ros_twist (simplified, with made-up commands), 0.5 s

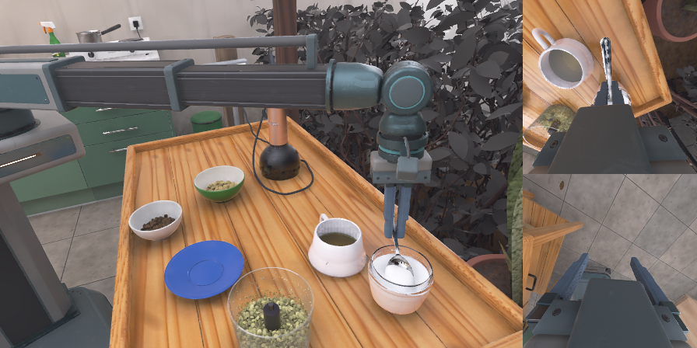R 793 -170 98, 0 0 -100, 0 -100 0, 80. L 809 577 98, 7 -3 -100, 78 62 4, 7. Camera 1007 131 475, -67 56 -49, 67 73 -8

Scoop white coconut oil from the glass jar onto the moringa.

right_twist: {linear: {x: 0.000, y: 0.000, z: 0.000}, angular: {x: 0.00, y: 0.00, z: 0.00}}
right_gripper: {position: 0.080}
left_twist: {linear: {x: -0.020, y: 0.007, z: 0.022}, angular: {x: -0.41, y: -0.27, z: 0.21}}
left_gripper: {position: 0.000}
